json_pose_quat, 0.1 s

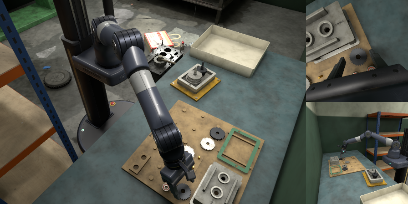R 712 -350 60, 38 -5 -92, -13 -99 0, 69. Base. Camera 800 -662 811, -39 56 -73, 82 58 0
{"arm": {"position": [0.712, -0.350, 0.060], "rotation": [0.014, 0.978, -0.066, 0.197], "gripper": 0.069}, "base": [0.000, 0.000, 0.000]}

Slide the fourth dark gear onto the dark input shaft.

{"arm": {"position": [0.712, -0.349, 0.052]}}
